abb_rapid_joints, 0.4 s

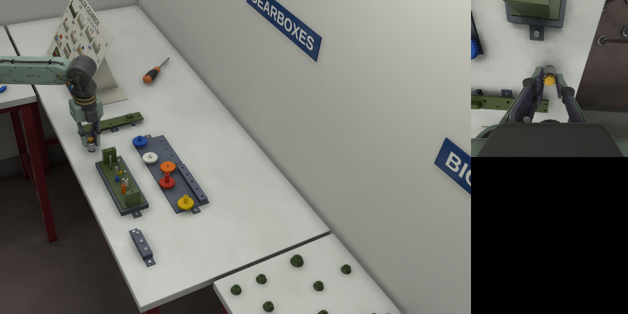R joints -60 93 80 116 -97 -97 51, 659 14 840, 0 0 -100, -95 31 0, 22. Torso joints 591. Base. Camera -121 -1043 1921, 63 41 -66, 61 -78 9
MoveAbsJ [-60.1,93.4,80.4,116.3,-97.3,-97.0,50.9], vmax, fine, tool0;
g_MoveTo 22.0;
Set_torso [591.4];
Set_base [0.0,0.0,0.0];

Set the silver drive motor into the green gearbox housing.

MoveAbsJ [-59.7,94.3,78.7,115.9,-98.9,-98.2,50.7], vmax, fine, tool0;
g_MoveTo 12.0;
Set_base [-0.2,0.0,0.0];
